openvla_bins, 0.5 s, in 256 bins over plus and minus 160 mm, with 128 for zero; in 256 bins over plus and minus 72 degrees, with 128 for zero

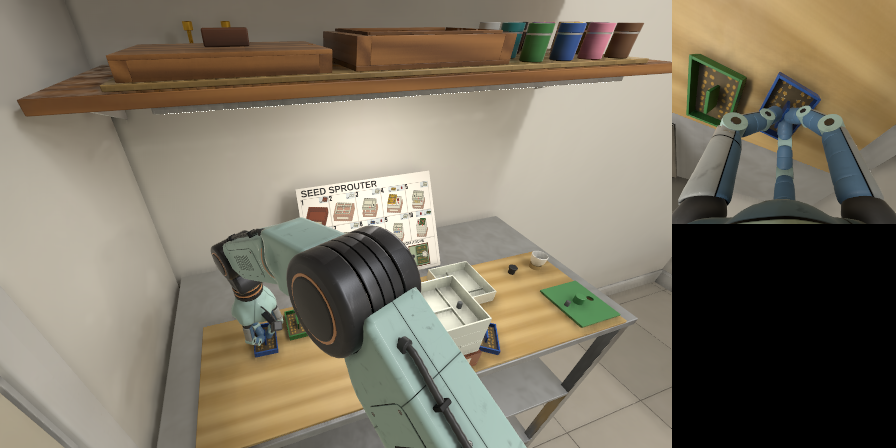R -173 263 729, 6 81 58, -97 19 -17, 2, tips 0 -10 146, 6 5 145, -7 5 144. Base. Head -16 34. Camera 662, 0 -83 -56

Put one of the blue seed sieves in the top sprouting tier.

128 104 111 128 128 128 0 128 129 128 128 127 128 127 127 128 128 128 128 128 128
